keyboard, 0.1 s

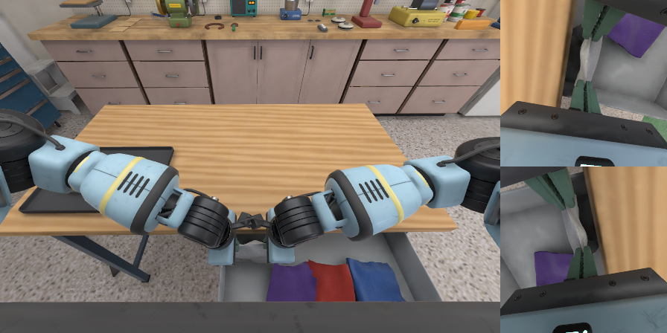R 47 520 184, -18 97 16, 2 -15 99, 3. L -41 520 178, 19 97 13, 0 13 -99, 3. Base. Head 0 49. Camera 1360, 0 75 66, 100 0 0

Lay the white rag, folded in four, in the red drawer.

R> f4 s1 x3 L> f3 s1 x3
